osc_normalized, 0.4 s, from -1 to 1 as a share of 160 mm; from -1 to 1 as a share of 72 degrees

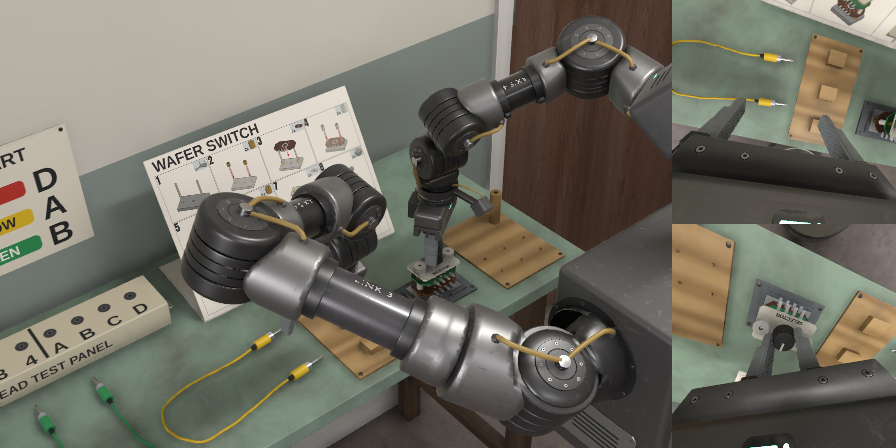R 547 3 93, 3 1 -100, -56 83 -1, 28. L 518 272 131, 41 1 -91, 3 -100 0, 100. Base. Camera -419 842 1120, 67 -44 -60, -58 -81 -6

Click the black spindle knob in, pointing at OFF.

[0.000, 0.001, -0.063, 0.000, 0.000, 0.000, 1.00, 0.000, 0.000, 0.000, 0.000, 0.000, 0.000, -0.82, 0.000, 0.000, 0.000]
